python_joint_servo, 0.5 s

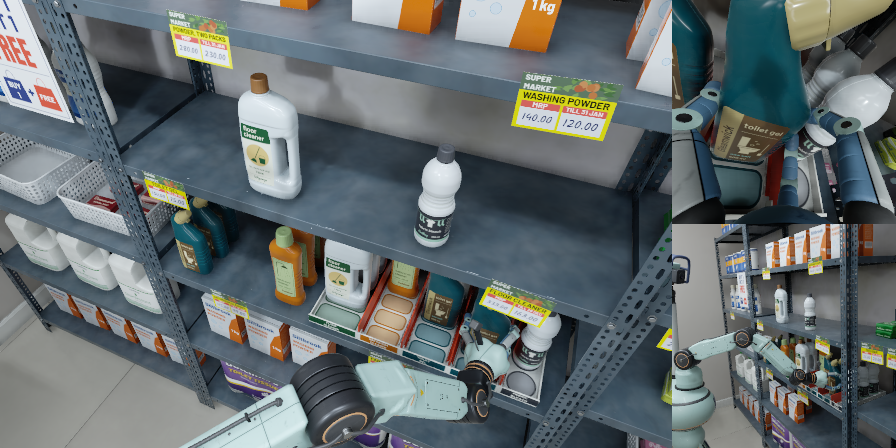R joints 41 63 68 -53 -42 128, 699 -457 115, 95 -15 -26, -15 -99 0, 74, tips 0 -77 146, 19 21 148, -18 23 148. Torso joints 313. Base. Camera -39 -378 1071, 66 30 -69, 41 -91 0
arm.servo_j([0.723, 1.094, 1.195, -0.920, -0.735, 2.239])
arm.gripper.move(0.074)
arm.move_thumb(0.000, -0.077, 0.146)
arm.move_index(0.019, 0.021, 0.148)
arm.move_middle(-0.018, 0.023, 0.148)
torso.move(0.313)
base.move(0.000, 0.000, 0.000)

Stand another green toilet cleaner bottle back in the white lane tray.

arm.servo_j([0.725, 1.101, 1.190, -0.920, -0.739, 2.242])
arm.gripper.move(0.059)
arm.move_thumb(0.000, -0.045, 0.150)
arm.move_index(0.014, -0.001, 0.142)
arm.move_middle(-0.011, -0.001, 0.142)
